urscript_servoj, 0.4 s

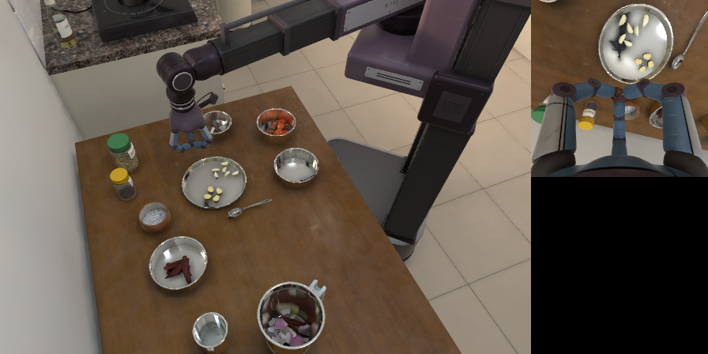R joints -56 129 145 0 -90 -71, 449 592 918, 0 0 -100, -61 79 0, 14, tips 0 -16 132, 12 7 131, -13 7 132. Torso joints 684. Camera -46 1189 1756, 26 -55 -80, -91 -41 -1
servoj([-0.9791, 0.129, 0.145, -0.0035, -1.5718, -1.2446])
rq_move(230)
set_thumb([0.000, -0.016, 0.132])
set_index([0.012, 0.007, 0.131])
set_middle([-0.013, 0.007, 0.132])
set_torso([0.684])

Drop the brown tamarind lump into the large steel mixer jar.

rq_move(254)
set_thumb([0.000, -0.013, 0.131])
set_index([0.009, 0.005, 0.129])
set_middle([-0.009, 0.003, 0.129])
set_torso([0.720])
